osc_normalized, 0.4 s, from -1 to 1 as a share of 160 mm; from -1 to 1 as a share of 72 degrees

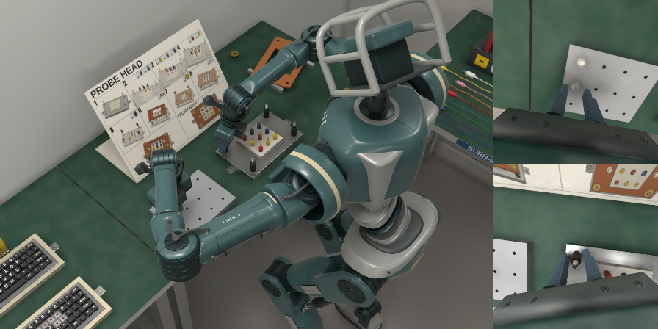R 428 96 42, 19 8 -98, 35 -94 -1, 28. L 361 361 53, 0 0 -100, 0 -100 0, 28. Base. Camera -385 871 1357, 43 -45 -78, -74 -68 -1

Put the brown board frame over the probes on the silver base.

[-0.002, -0.014, 0.154, 0.000, 0.000, 0.000, 0.50, 0.000, 0.000, 0.050, 0.000, 0.000, 0.000, 0.49, 0.000, 0.000, 0.000]
